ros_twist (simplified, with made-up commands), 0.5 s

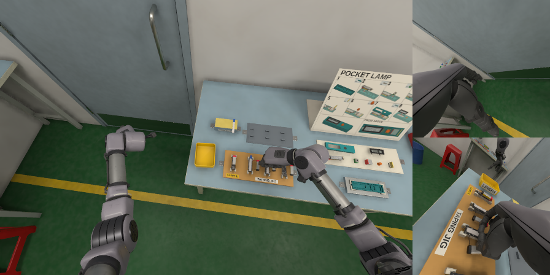R 357 -344 842, 0 0 -100, 59 81 0, 0, tips 16 40 107, 21 50 109, 5 44 66, -12 41 59, -27 38 54. L 664 219 833, 3 20 -98, -93 -34 -10, 96, tips 15 12 123, 26 -105 124, 5 -106 125, -16 -106 122, -40 -102 103. Base. Camera 218 -17 1644, 40 -12 -91, -29 -96 0

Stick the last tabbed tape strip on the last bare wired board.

right_twist: {linear: {x: 0.075, y: 0.025, z: 0.080}, angular: {x: 0.00, y: 0.00, z: 0.00}}
right_gripper: {position: 0.008}
right_thumb: {thumb_x: -0.001, thumb_y: -0.022, thumb_z: 0.004}
right_index: {index_x: 0.002, index_y: 0.025, index_z: 0.000}
right_middle: {middle_x: 0.000, middle_y: 0.000, middle_z: 0.012}
right_ring: {ring_x: 0.000, ring_y: 0.000, ring_z: 0.013}
right_little: {little_x: 0.000, little_y: -0.001, little_z: 0.007}
left_twist: {linear: {x: 0.000, y: 0.000, z: 0.000}, angular: {x: 0.00, y: 0.00, z: 0.00}}
left_gripper: {position: 0.096}
left_thumb: {thumb_x: 0.000, thumb_y: 0.000, thumb_z: 0.000}
left_index: {index_x: 0.000, index_y: 0.000, index_z: 0.000}
left_middle: {middle_x: 0.000, middle_y: 0.000, middle_z: 0.000}
left_ring: {ring_x: 0.000, ring_y: 0.000, ring_z: 0.000}
left_little: {little_x: 0.000, little_y: 0.000, little_z: 0.000}
cmd_vel: {linear: {x: 0.000, y: 0.000}, angular: {z: 0.000}}
